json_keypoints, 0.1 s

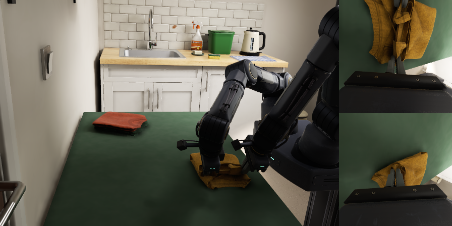R 449 146 39, -10 -50 -86, -2 -86 51, 4. L 317 147 39, 10 -50 -86, -1 -87 50, 4. Base. Camera 726 1060 551, -15 -94 -32, -99 14 4
{"right": {"points": [460.8, 206.0, 142.0, 449.0, 155.9, 32.9, 448.6, 135.6, 44.8]}, "left": {"points": [305.0, 206.7, 142.6, 316.6, 136.3, 45.3, 317.0, 157.5, 33.1]}, "base": [0.0, 0.0, 0.000]}

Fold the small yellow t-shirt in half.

{"right": {"points": [461.0, 205.1, 142.3, 449.2, 153.3, 34.2, 448.8, 136.1, 44.4]}, "left": {"points": [305.4, 206.1, 142.5, 317.0, 137.5, 44.2, 317.3, 154.8, 34.2]}, "base": [0.1, 0.0, 0.000]}
